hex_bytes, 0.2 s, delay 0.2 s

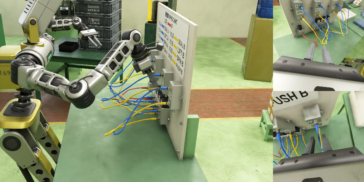R 87 428 1089, 47 88 5, 12 0 -99, 26. L -220 437 1697, 66 52 -54, -64 1 -77, 25. Base. Camera 758, 1 39 92, 100 -3 0

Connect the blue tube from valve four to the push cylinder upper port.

6408C36EA8EF91C69CC46800800800800800800C4B800800800
